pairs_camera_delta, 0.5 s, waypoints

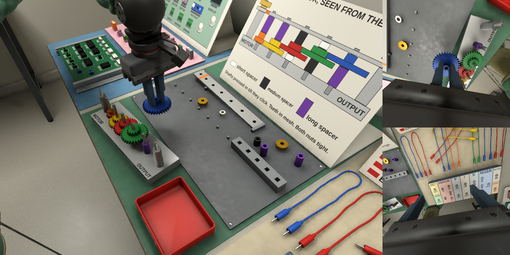R 236 79 194, 4 72 70, 51 59 -63, 110. L -82 -68 632, 4 71 70, -76 48 -44, 15. Camera 485, -4 -72 -70

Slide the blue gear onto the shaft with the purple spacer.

R: position x=+0 y=+0 z=+0 | L: position x=-21 y=+44 z=-79 rotation rx=-0.3 ry=-0.1 rz=+0.1 grip=-14
